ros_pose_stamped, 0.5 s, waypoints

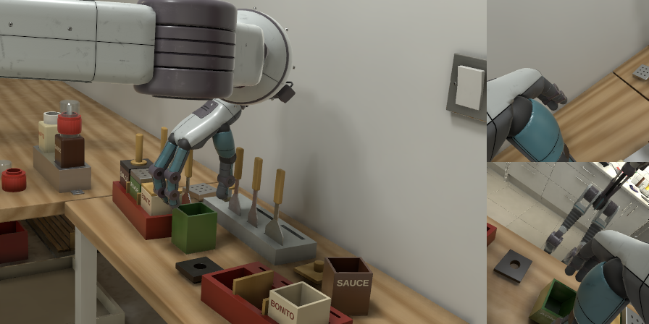R 692 -10 101, 1 0 -100, -100 -9 -1, 76, tips 21 10 153, 30 106 155, 5 106 155. L 602 500 265, 0 0 -100, -100 0 0, 119, tips 21 14 152, 30 -130 154, 6 -130 154. Base. Camera 221 -1101 516, 43 85 -29, 90 -43 7
right_pose: {position: {x: 0.6921, y: -0.0096, z: 0.1011}, orientation: {x: -0.738, y: 0.674, z: -0.001, w: 0.003}}
right_gripper: {position: 0.0759}
right_thumb: {thumb_x: 0.0213, thumb_y: 0.0100, thumb_z: 0.1533}
right_index: {index_x: 0.0299, index_y: 0.1063, index_z: 0.1549}
right_middle: {middle_x: 0.0054, middle_y: 0.1064, middle_z: 0.1547}
left_pose: {position: {x: 0.6017, y: 0.5001, z: 0.2646}, orientation: {x: 0.707, y: -0.707, z: 0.000, w: 0.000}}
left_gripper: {position: 0.1190}
left_thumb: {thumb_x: 0.0214, thumb_y: 0.0135, thumb_z: 0.1519}
left_index: {index_x: 0.0299, index_y: -0.1296, index_z: 0.1536}
left_middle: {middle_x: 0.0058, middle_y: -0.1301, middle_z: 0.1545}
base: {forward: 0.0000, left: 0.0000, turn_left: 0.000}

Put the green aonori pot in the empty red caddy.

right_pose: {position: {x: 0.6929, y: -0.0096, z: 0.0811}, orientation: {x: -0.741, y: 0.671, z: -0.001, w: 0.004}}
right_gripper: {position: 0.0688}
right_thumb: {thumb_x: 0.0213, thumb_y: 0.0140, thumb_z: 0.1533}
right_index: {index_x: 0.0299, index_y: 0.1046, index_z: 0.1544}
right_middle: {middle_x: 0.0054, middle_y: 0.1045, middle_z: 0.1547}
left_pose: {position: {x: 0.6021, y: 0.5004, z: 0.2642}, orientation: {x: 0.707, y: -0.707, z: 0.000, w: 0.000}}
base: {forward: 0.0001, left: 0.0000, turn_left: 0.000}
